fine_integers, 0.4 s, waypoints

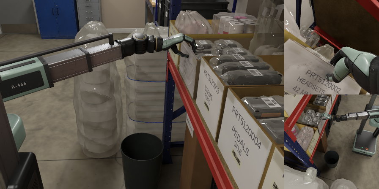R 380 -798 1172, -1 -77 -64, -1 -64 77, 27, tips 15 24 124, 21 67 125, 4 64 125, -12 65 122. Camera -704 -510 1550, 88 -6 -48, -7 -100 1
37990,-79816,117175,22628,-133,-15,2679,1534,2363,12421,2073,6654,12513,429,6430,12532,-1222,6500,12170

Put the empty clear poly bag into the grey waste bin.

37981,-79837,117168,22638,-133,-15,488,1528,3038,12448,2072,6000,12516,430,5610,12537,-1223,5679,12173
